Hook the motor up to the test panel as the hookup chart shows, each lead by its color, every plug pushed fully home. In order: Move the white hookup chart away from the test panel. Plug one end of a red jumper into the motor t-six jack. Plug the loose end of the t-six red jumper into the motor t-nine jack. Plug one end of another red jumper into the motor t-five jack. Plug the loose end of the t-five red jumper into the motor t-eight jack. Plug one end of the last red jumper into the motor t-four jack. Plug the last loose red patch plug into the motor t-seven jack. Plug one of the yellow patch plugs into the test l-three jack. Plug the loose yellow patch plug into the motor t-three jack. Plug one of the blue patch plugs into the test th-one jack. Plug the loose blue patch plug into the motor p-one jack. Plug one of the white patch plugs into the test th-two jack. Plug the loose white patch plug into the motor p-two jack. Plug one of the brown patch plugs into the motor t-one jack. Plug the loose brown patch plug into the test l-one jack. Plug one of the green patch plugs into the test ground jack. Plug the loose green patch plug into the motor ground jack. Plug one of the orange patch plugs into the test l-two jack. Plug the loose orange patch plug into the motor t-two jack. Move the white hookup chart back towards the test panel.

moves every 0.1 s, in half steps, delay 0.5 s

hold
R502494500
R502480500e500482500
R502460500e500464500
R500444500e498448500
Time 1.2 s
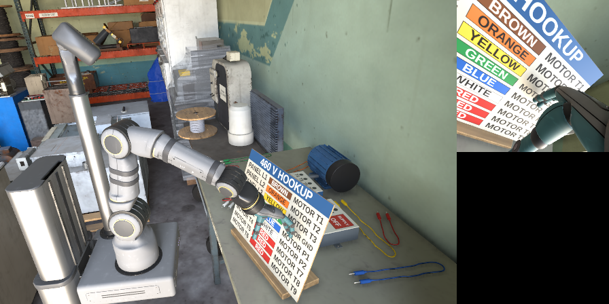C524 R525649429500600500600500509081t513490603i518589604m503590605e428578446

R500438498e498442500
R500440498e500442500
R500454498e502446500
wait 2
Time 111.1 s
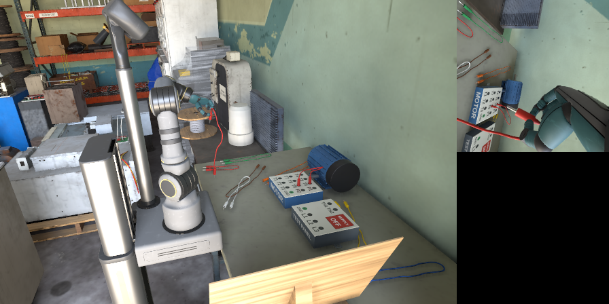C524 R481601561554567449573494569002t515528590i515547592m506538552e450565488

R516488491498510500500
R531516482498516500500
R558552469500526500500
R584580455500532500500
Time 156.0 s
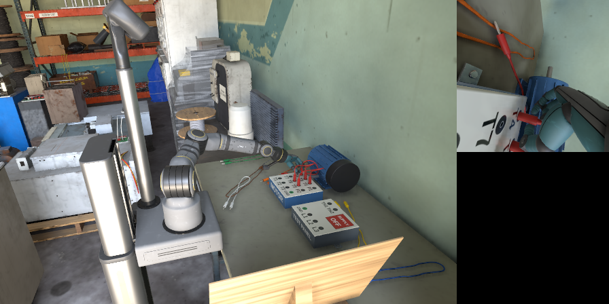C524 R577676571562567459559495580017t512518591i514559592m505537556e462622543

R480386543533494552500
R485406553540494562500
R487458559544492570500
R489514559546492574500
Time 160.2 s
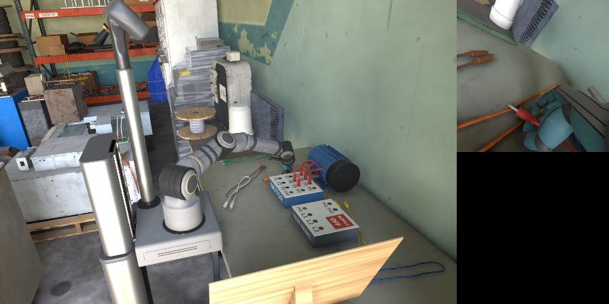C524 R563692593493600504549500587005t515525591i515550592m505536562e490622533

Rt501508496i502492495
Rt501509497i501491496m500500497
Rm500500497
hold
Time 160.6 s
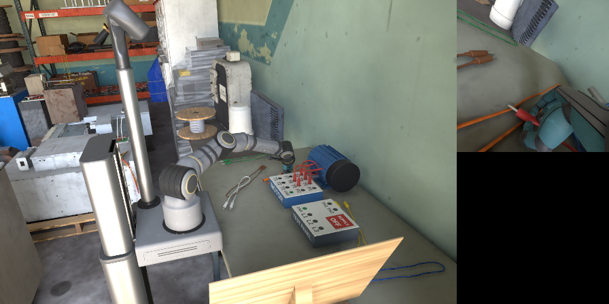C524 R563692593493600504549500587004t515526590i515548591m505536562e490622533

Rt501510496i502490495m500500497
R500492498t502517490i503485489
R500480498t503522486i504481485m500500497
R500456496498500498500i504481485
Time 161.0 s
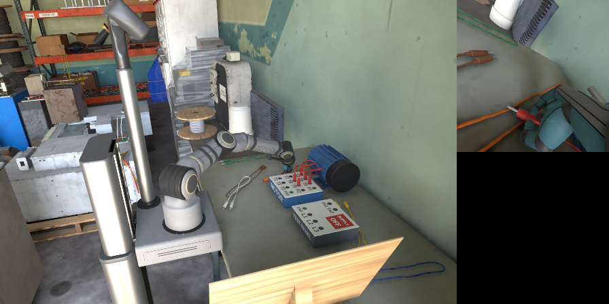C524 R563692593493600504549500587002t515527590i516547591m505536558e490622533

R500432496496500494500t504522487i504480485m500501498
R498400494491500484500
R496374492486498473500m500501499e439432515
R493348486482498459500e415422519
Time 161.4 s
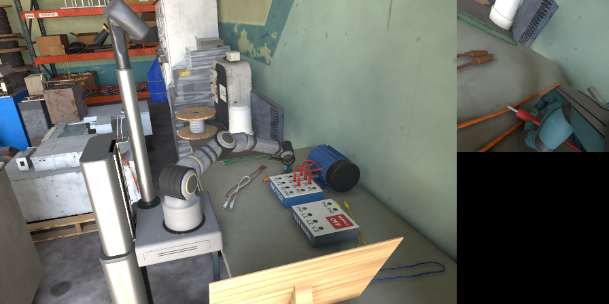C524 R563692593493600504549500587001t514528590i516546591m505537555e490622533

R491330482475498447500e399424518
R489320479473498439500e393428512
R488320473470498434500e390438506
R487338455468498432500e386450502
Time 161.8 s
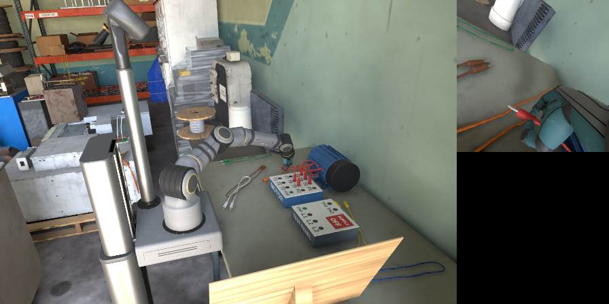C524 R563680593499600501549500587001t514528590i516546591m505538553e486614534

R488366435468498432500e384460497
R489418414470498436500e385468492
R491474404475500439500e399470486
R493532410479500453500e429476484
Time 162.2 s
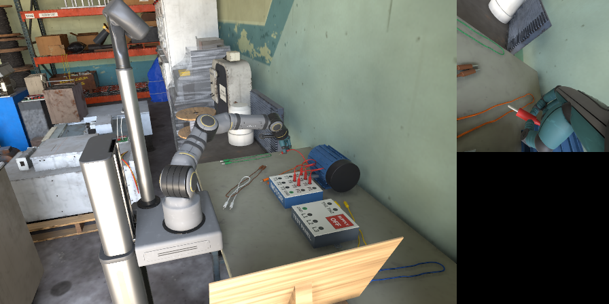C524 R563654590527596488547498588001t514528590i516546591m505538553e471603536

R500578428484500465500e471472480
R507600452e519464477
R514608465491502490500e532492496
R521600473e520542527
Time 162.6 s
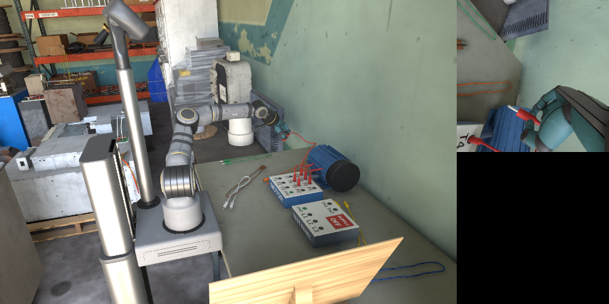C524 R562638579557579476545495589001t514528590i516546591m505538553e454597535

R527592476e505584548
R529582482e501602552
R529570484500500498500e504594542
R525556487e508574530
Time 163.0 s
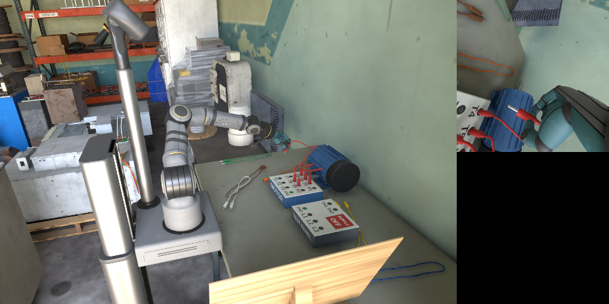C524 R563650570568568472543494590001t514528590i516546591m505538553e453592532

R519542489
R512526493
hold
R502506498
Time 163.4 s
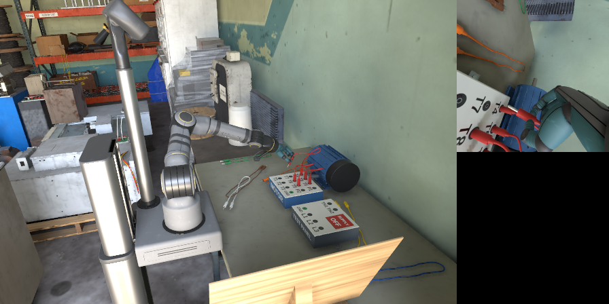C524 R567663567568567470545496589001t514528590i516546591m505538553e454605539

R502502498
hold
hold
R500506498
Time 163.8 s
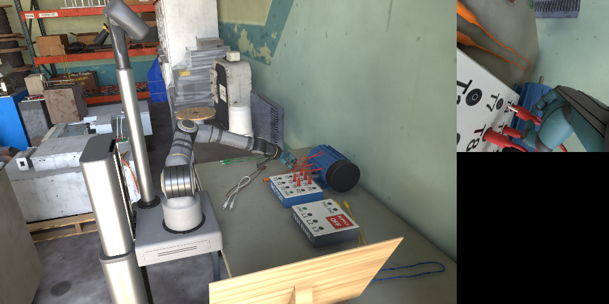C524 R569669566568566470544495589001t514528590i516546591m505538553e455611541

R500514498
hold
hold
hold
hold
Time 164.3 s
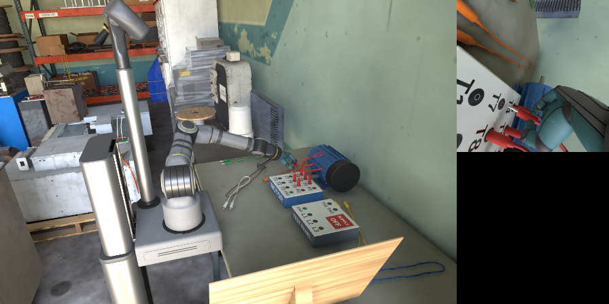C524 R569669566568566470544495589001t514528590i516546591m505538553e455612542

hold
R500502498
R500504498
R500506498
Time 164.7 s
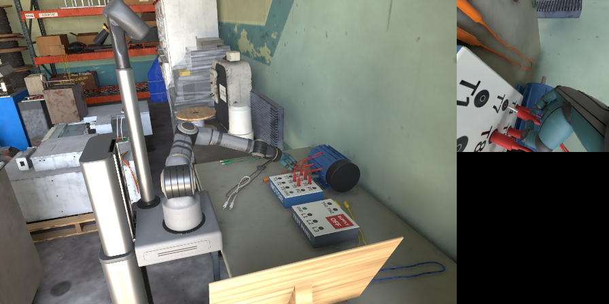C524 R569671566568566470544495589001t514528590i516546591m505538553e454614542

R502506500
R502508500
hold
R496506500
R490504501
R486502503
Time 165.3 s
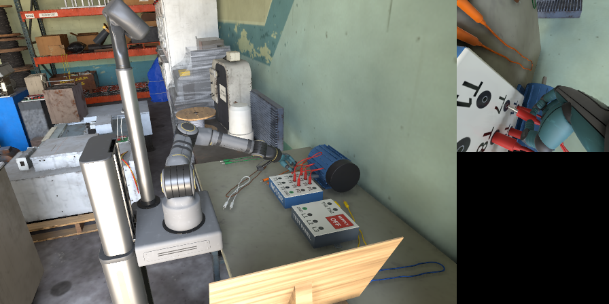C524 R569672566568566470544495590001t514528590i516546591m505538553e454615542

R484502503t506522486
R484504503
R484506503
R486506503
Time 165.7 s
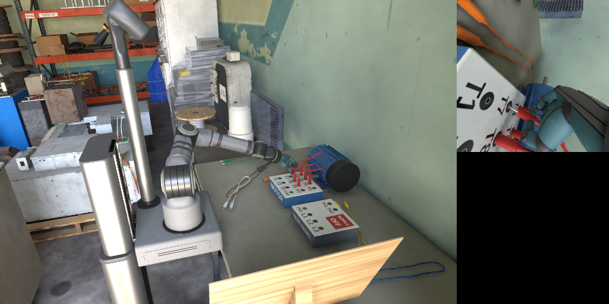C524 R569673566568566470544495590001t514528590i516546591m505538553e454616542

hold
hold
hold
hold
